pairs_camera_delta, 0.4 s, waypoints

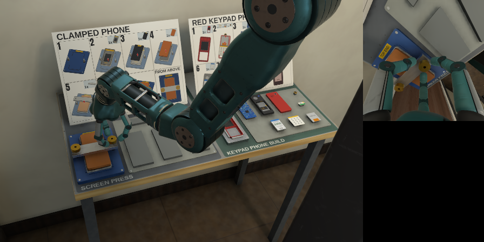R -212 48 1073, -2 78 63, 56 53 -64, 36, tips 0 -27 152, 23 13 153, -23 13 153. Base. Camera 818, 7 -74 -67

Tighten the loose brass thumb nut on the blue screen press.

position x=+1 y=+3 z=+0 rotation rx=+0.5 ry=-4.2 rz=-3.0 grip=-1 thumb thumb_x=+0 thumb_y=+0 thumb_z=+0 index index_x=+0 index_y=+0 index_z=+0 middle middle_x=+1 middle_y=-1 middle_z=-1 | base forward=+0 left=+0 turn_left=+0.0
